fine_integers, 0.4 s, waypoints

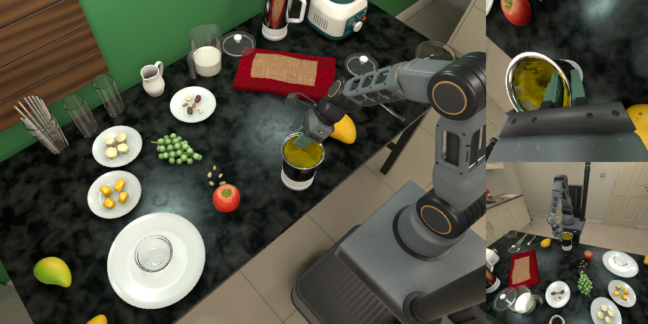R 460 72 130, 19 53 -83, 69 -67 -27, 16. Camera 88 589 1056, 39 -32 -86, -64 -77 -1
45987,7153,13000,-24687,-9311,-5333,1606

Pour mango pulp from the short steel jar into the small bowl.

46058,7134,15052,-24674,-9323,-5340,28
